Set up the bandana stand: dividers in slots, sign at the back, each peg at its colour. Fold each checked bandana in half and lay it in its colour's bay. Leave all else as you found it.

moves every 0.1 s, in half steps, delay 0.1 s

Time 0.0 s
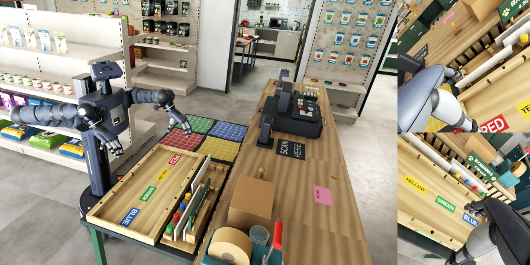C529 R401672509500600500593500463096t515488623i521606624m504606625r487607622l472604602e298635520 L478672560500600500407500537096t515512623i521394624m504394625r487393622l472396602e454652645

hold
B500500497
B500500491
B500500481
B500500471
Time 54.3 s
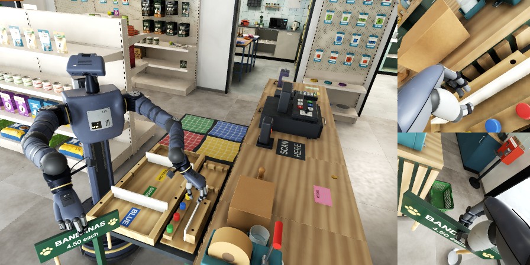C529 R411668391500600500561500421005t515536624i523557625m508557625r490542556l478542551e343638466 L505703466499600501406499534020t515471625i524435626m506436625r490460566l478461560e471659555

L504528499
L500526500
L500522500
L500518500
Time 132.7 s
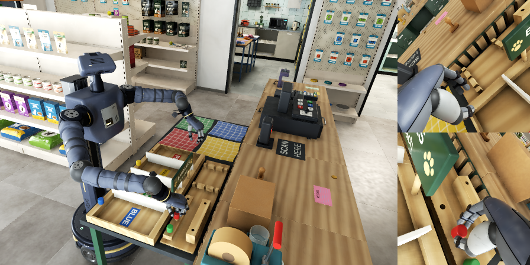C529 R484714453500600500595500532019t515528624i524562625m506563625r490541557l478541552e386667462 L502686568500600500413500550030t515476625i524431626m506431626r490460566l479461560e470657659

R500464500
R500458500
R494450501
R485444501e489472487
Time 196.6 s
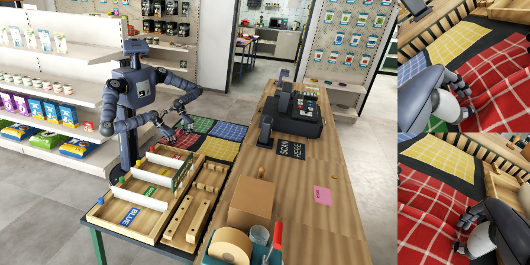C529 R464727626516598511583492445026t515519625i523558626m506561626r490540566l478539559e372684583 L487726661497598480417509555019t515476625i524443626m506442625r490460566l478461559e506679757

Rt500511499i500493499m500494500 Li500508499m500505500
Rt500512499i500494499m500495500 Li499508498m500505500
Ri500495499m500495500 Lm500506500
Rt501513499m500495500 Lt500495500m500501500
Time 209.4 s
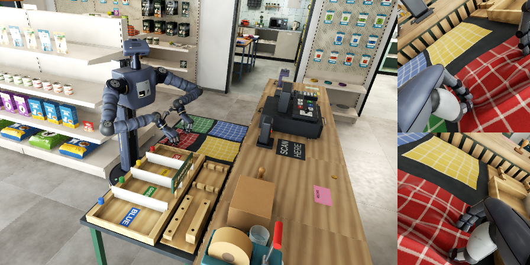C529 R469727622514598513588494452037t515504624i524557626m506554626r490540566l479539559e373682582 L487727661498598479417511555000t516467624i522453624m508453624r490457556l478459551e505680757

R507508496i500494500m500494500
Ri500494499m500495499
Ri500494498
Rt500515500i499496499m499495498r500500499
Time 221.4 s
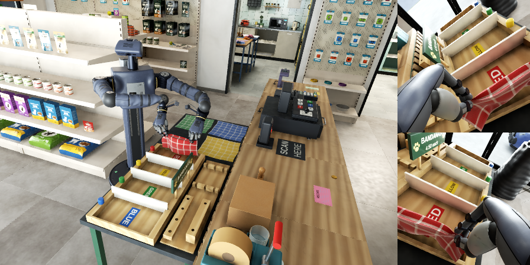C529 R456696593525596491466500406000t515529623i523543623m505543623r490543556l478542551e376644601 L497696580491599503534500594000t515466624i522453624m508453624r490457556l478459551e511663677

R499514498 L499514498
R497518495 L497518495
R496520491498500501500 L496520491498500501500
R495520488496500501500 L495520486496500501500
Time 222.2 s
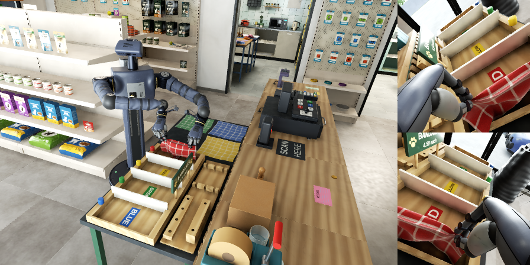C529 R455703589524596486466495406000t515529623i523543623m505543623r490543556l478542551e375647600 L496703575489599499534505594000t515466624i522453624m508453624r490457556l478459551e509667676

R492516482491500502500e499500498 L494518482491500502500
R492516482491500502500e500502498 L492518482493500503500
R492518482493500503500 L492518482493500503500
R492518480493500503500 L492518482493500503500
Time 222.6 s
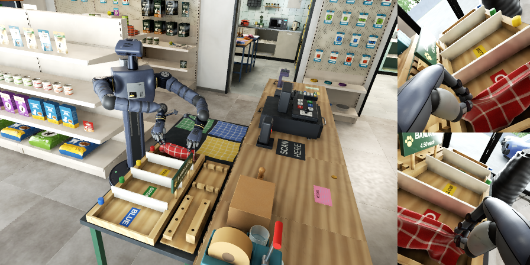C529 R453707585522596481466489407000t515529623i523543623m505543623r490543556l478542551e375648600 L494707571487599494534510593000t515467624i522453624m508453624r490457556l478459551e507670675

R494518482493500503500 L492518482491500504500
R493518484493500503500 L494518482491500504500
R493516484491500502500 L494516482491500502500
R493516484491500504500 L493516484491500502500
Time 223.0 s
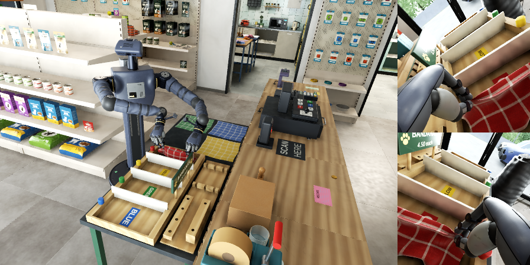C529 R452711581520595476466484407000t515529623i523543623m505543623r490543556l478542551e374650600 L493711567484598488534517593000t515467624i522453624m508453624r490457556l478459551e505673673

R493514484491500504500 L493516484493500503500
R493514484491500502500 L493514484493500503500
R493514484493500503500 L493514486491500502500
R493516486493500503500 L493516486491500504500
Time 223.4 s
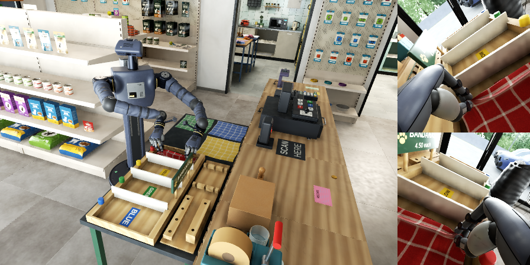C529 R450714577518594470467477409000t515529623i523543623m505543623r490543556l478542551e375651600 L491714563483597483533522592000t515467624i522453624m508453624r490457556l478459551e503676671

R495516486491500502500 L495516485491500504500
R495516486491500504500 L495516485491500502500
R495514485491500504500 L493514486491500502500
R493514484491500502500 L493514486493500503500
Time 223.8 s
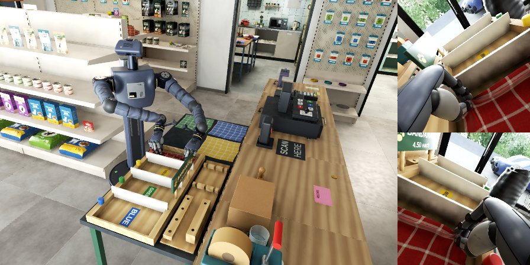C529 R449717574516592464467471410000t515529623i523543623m505543623r490543556l478542551e375653601 L490718560481595476533529590000t515467624i522453624m508453624r490457556l478459551e501679670

R493512486493500503500e503500503 L495514486493500503500
R493512486493500503500 L495514486493500503500
R496510489 L495510488493500503500
R497510495496500501500e498518500 L497508493
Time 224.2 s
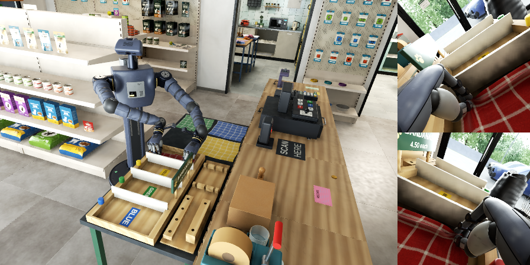C529 R448720570514590459468465412000t515529623i523543623m505543623r490543556l478542551e376654601 L489721557479594472533534588000t515467624i522453624m508453624r490457556l478459551e497681669

hold
hold
R500496498 L500496500498500500500
hold
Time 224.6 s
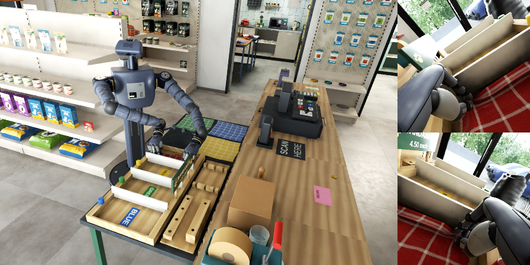C529 R447721570514590458468464412000t515529623i523543623m505543623r490543556l478542551e376656601 L489721556478593471532535588000t515467624i522453624m508453624r490457556l478459551e497683668

hold
R501500502
R501500504t500503500i501504501m501504501r500499502l500499501 L500500502t502485495i500504498m498503497r500501502l500501501
R502498509t500502501i503513503m501513502r500499504l500499503 L501500504t501495499i502493501m499493500r500501504l501502505
R504498509i501514502m501519502r500497507l501497506e500512502 L501500504t500502501i501486502m499485501r500502508l501503506
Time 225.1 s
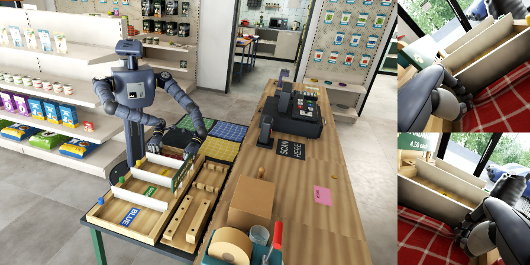C529 R448721570514590458468464412000t515529623i523543623m505543623r490543556l478541551e376656601 L489721556478593470532536588000t515467624i522453624m507453624r490458556l478459551e497683669

R504498509i502518502r500498507l501498507 L501498504t500504501i500487500m500485501r500501505l501501507
Ri500513501m500510501r500499505 Lt499506501i500489500m500489501l500500504
R498500500i500508500m500507501r500500502 Lt500503500m500491501r500500502l500500503
Rr500500502 Lt500501500i500498500m500494501l500500501
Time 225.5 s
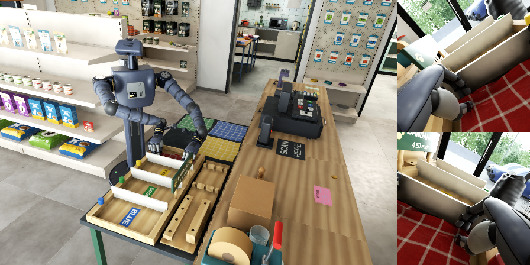C529 R448720572514590458468464412015t515531624i524560626m506561625r490540564l479539559e376658602 L489721557478593470532536588014t515468624i523439625m506439624r490459563l479461558e498683670

Lm500494501r500500502
R499500498m500504501 Lr500500502
R499494498 L497494495502500500500
R499488498 L497486495m500495502
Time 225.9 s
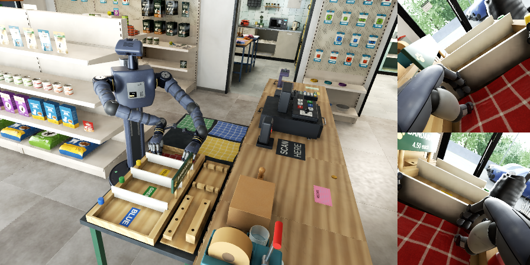C529 R449720572514590458468464412017t515531624i524563625m506563625r490540566l479539559e376658602 L489721557478593470532536588017t515469624i523437625m506438624r490460565l479461559e498683670

R499480498 L497478495m500494502
R499474498m500502500 L497472497
R499470498m500501500 L497468497
R498468500 L499462498
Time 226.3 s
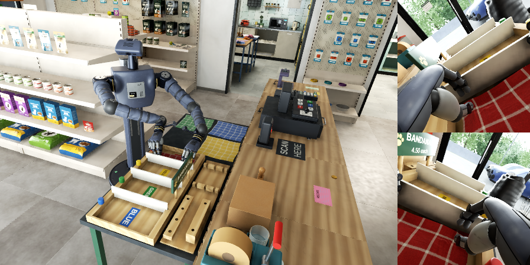C529 R448716572514590458468464412018t515531624i524563625m506564625r490540566l479539559e375656601 L489717557478593470532536588018t515469624i523437625m506436625r490460566l479461559e499682670

R500458502 L498452500e516476502
R501446504m500499500e497466495 L500442502m500497501e520470503
R501438504m500498500e497460495 L503436505m500503499
R503436505e497462497 L501436504m500505499e508482502
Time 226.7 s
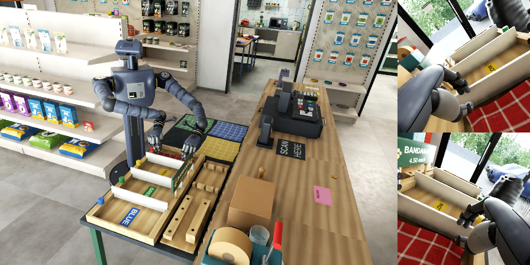C529 R448706572514590458468464412018t515531624i524563626m506565625r490540566l479539559e374651600 L489706557478593470532536588020t515469624i523437625m506432626r490460566l479461559e502677670

R501448504e496470499 L501448504e510478500
R500462502 L500462502
R500480500 L502480500
R500494500 L500494500
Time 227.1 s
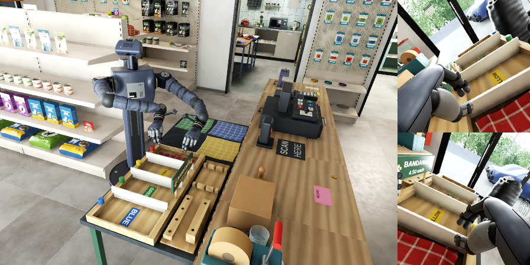C529 R449696573514590458468464412017t515531624i524563626m506563625r490540566l479539559e373644600 L489696558478593470532536588017t515469624i523437625m506437625r490460566l479461559e504672670

hold
hold
R497504495502498500500t500495500i500504500m500504500 L496502501500496500500t500505500i500495500m500495500
R492506490504494501500t500488500i500511500m500511500 L493504503502492500500t500511500i500488500m500488500
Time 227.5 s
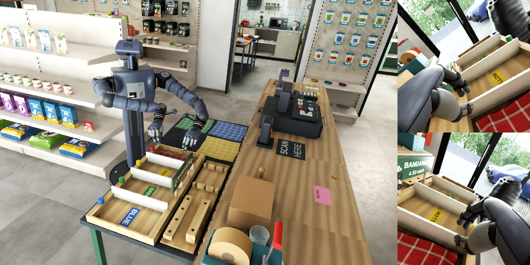C529 R449696573514590458468464412017t515531624i524563625m506563625r490540566l479539559e373644600 L490696558478593470532536588017t515470624i523437625m506437625r490460566l479461559e504672670

R485504486506488499500 L490504508506488499500
R480498481506482499500 L488498509508482500500
R473496473508476500500 L483494512509476498500m500498500
R472496471512472501500 L480494514511474498500
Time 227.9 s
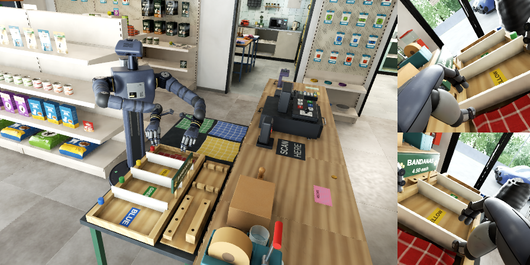C529 R446696569518591464478468408039t515520624i524574626m506574625r490540566l479539559e367643597 L487696560481594472522531592039t515480624i523426625m506425625r490460566l479461559e506672673

R472494469512472501500 L478496513512472501500
R474494469512472501500e433488486 L476496513512472503500
R474496469512472501500e432486490 L478498515512472503500
R476496470512472503500 L478496515512472503500
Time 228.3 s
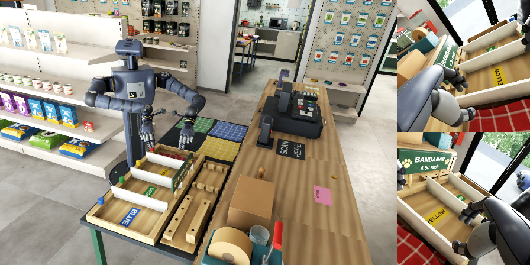C529 R440695563523594477498476403040t515519624i524574626m506574625r490540566l479539559e352641593 L483696563486596477503524597040t515480624i523425625m506425625r490460566l479461559e508669674

R478496470511472505500 L474498514511472505500
R481494467509472504500 L472494514511472505500
R481496469509472504500 L472496514511470505500
R482496471511472505500 L472494514509470504500e492488484
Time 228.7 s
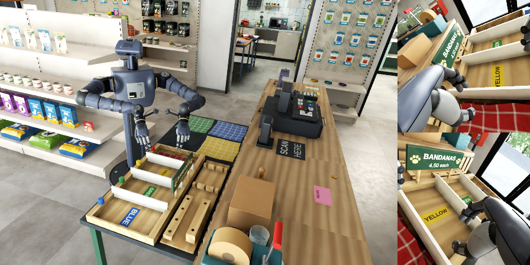C529 R436695557524597489519484403040t515519624i524574626m506574625r490540566l479539559e341640592 L478695566488598482481516597040t515480624i523425625m506425625r490460566l479461559e507668673

R483496469511472505500 L470496513509472504500
R485496470509472504500 L470496513511472507500
R488496474507474504500 L471498512511474507500
R491496477505478505500 L475498509507478506500
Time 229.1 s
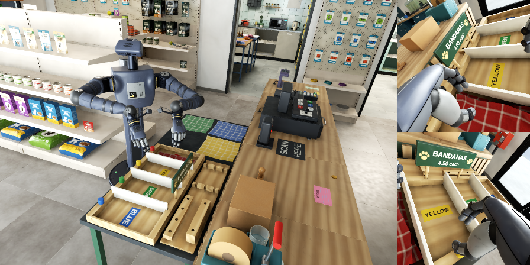C529 R432694551521598501538493408040t515519624i524574626m506574625r490540566l479539559e334639592 L471694569487598486461508592040t515480624i523425625m506425625r490460566l479461559e505666669

R493498484505484505500 L482498506505486503500
R498498491503490503500e502496500 L488500505503492503500
Re502494500 L495500503502496500500
R500498500500498500500
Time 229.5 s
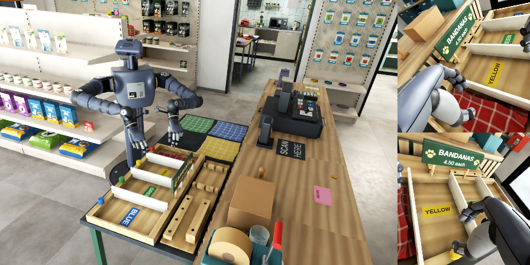C529 R431694548518598506548497412040t515519624i524574626m506574625r490540566l479539559e334639592 L468694570486598488452504587040t515480624i523425625m506425625r490460566l479461559e503666666

L500498500
hold
B500500501
B501500506
B504500517
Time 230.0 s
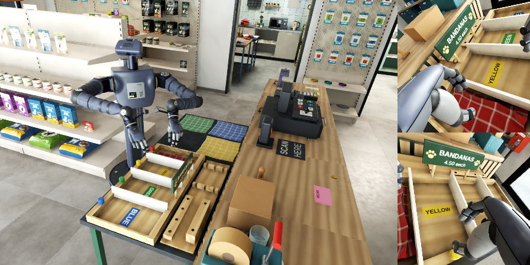C529 R431694548518598506549496413040t515519624i524574626m506574625r490540566l479539559e334639592 L468694570486598488452504587040t515480624i523425625m506425625r490460566l479461559e503666666

B507500531
R506502499 L504502501 B510500544
L506502501 B512501555
B515501563
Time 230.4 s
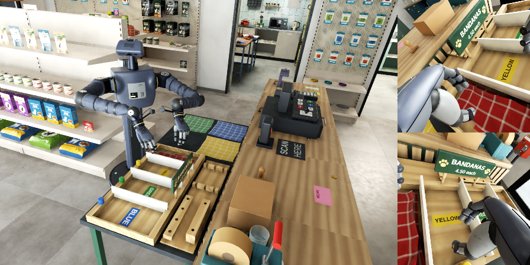C529 R445694550518598508555496417040t515519624i524574626m506574625r490540566l479539559e345639586 L480694575487598487445504583040t515480624i523425625m506425625r490460566l479461559e507666674

R501500502 B516501569
R501500502 L502500500 B517501574
B517501578
L501500502500498502500 B518501578
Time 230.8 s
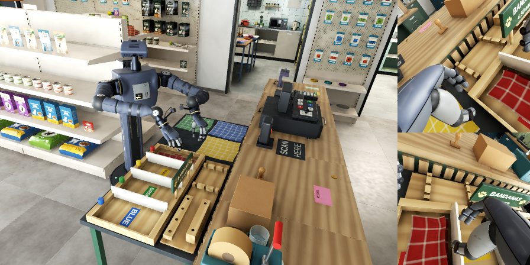C529 R480694561516598511571497430040t515519624i524574626m506574625r490540566l479539559e374639575 L509694592490598485429504570040t515480624i523425625m506425625r490460566l479461559e515666694

B518501576
L500498502500500500500 B517501573
B515501567
L498498500 B513501559
